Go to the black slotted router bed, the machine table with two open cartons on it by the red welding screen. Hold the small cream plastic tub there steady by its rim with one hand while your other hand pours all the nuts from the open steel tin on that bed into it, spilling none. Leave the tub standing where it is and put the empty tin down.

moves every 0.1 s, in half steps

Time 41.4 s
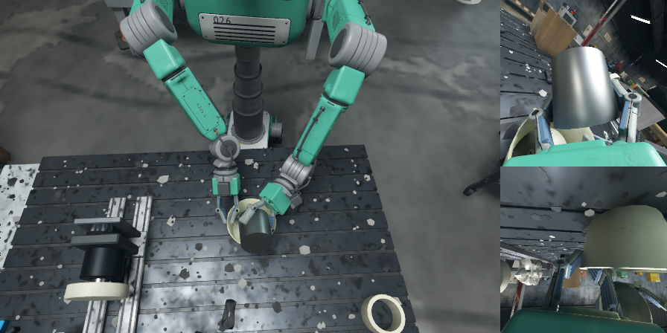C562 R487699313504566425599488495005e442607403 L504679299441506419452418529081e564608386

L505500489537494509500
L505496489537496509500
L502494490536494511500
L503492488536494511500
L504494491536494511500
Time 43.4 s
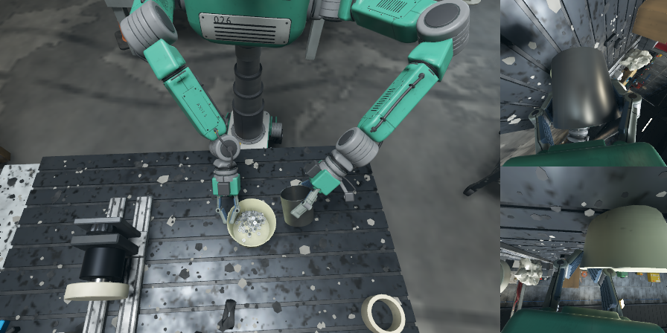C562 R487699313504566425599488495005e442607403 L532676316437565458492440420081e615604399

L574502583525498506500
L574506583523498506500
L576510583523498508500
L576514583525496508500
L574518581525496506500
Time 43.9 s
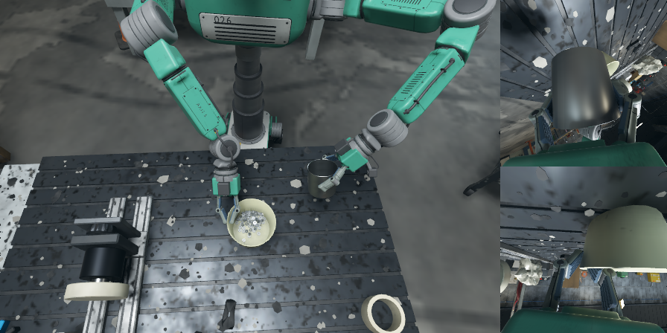C562 R487699313504566425599488495005e442607403 L554679339433568472499461408081e636606415

L572526580525498506500
L570532580525498506500
L569538578529496509500
L563544570531496510500
L549552558531496508500
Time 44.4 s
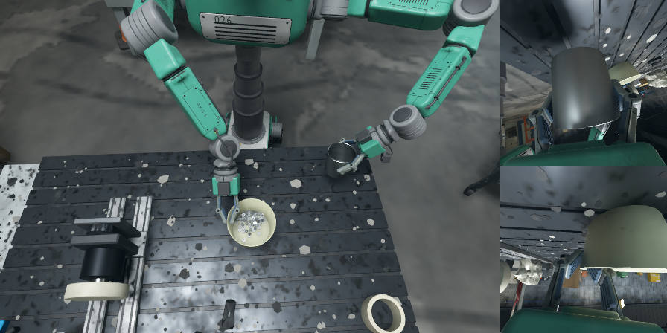C562 R487699313504566425599488495005e441607403 L572689358428567486504484401081e651615431

L536554544527496507500
L520548526523498506500
L509542513517498504500
L500534506
L499526504
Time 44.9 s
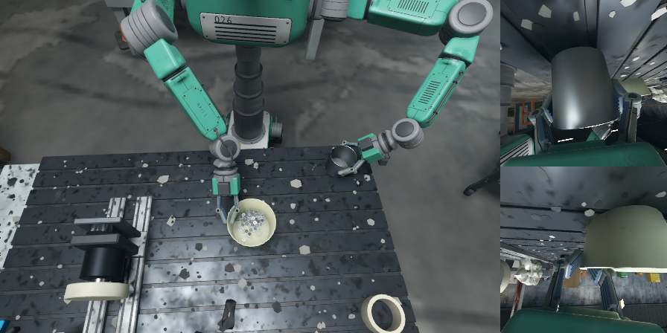C562 R487699313504566425599488495005e441607403 L576701363425566495507500400081e651621431

L500514502
L500504502
L497498503
L497498503
hold
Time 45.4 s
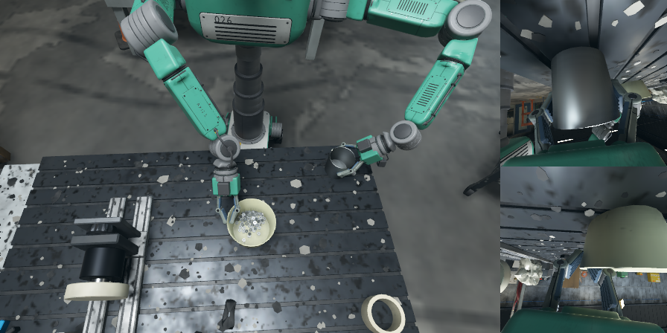C562 R487699313504566425599488495005e441607403 L576703363425566495507500400081e651622430

hold
R497496503500500500536 L500496502500500500530
hold
hold
hold
hold
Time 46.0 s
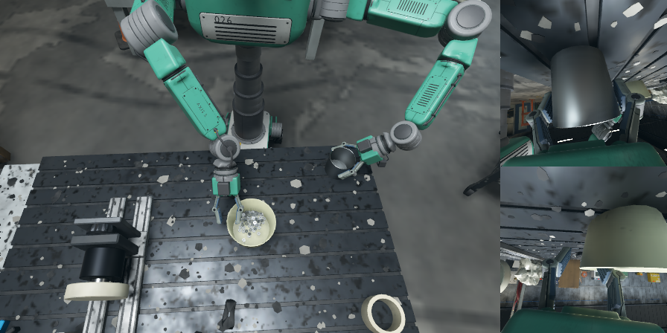C562 R486699313504567425599488495042e441607403 L576703363425566495507500400102e651622430

hold
hold
L497496503
R499496506 L499494504
R497490512 L507488504
R497480520 L517478504
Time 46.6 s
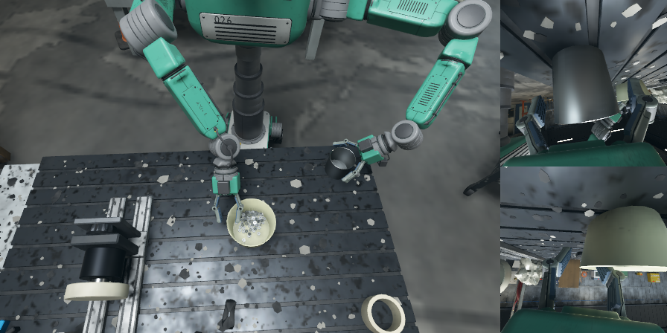C562 R486698314504567426599488495042e441606403 L577702363425566495507500400116e651622430

R496460530 L532460504
R498442541 L542440505
R497420545 L550420505
R495408542 L550408507
R495410534 L540408506
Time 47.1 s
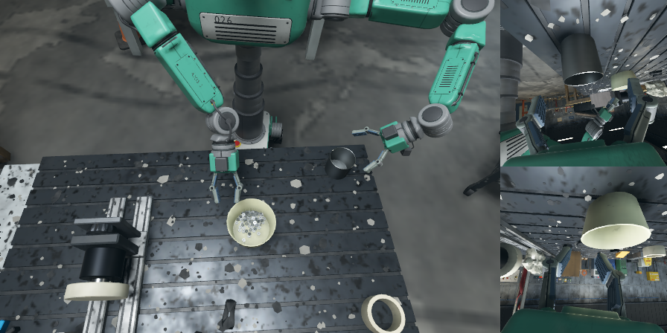C562 R486683323504566425599488495042e438590409 L588687364425566494507500400116e657621442

R496424524 L528418505
R497446514 L516440502
R498466508 L508462502
R497482503 L503480503
R497492503
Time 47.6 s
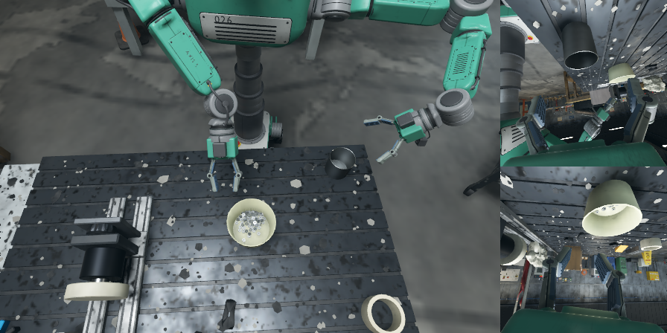C562 R486670326504567426599488495042e436580414 L593674364425566495507500400116e659622447

hold
hold
hold
hold
hold
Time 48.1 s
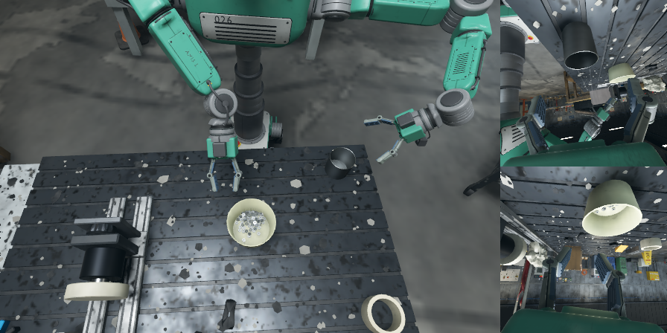C562 R486670326504567426599488495042e436580414 L593674364425566495507500400116e659622447

hold
hold
hold
hold
hold
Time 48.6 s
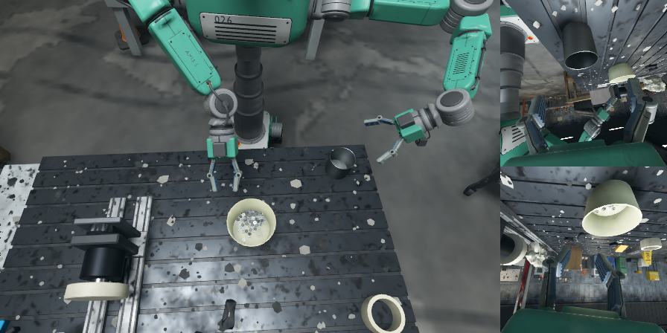C562 R486670326504567426599488495042e436580414 L593674364425566495507500400116e659622447

done
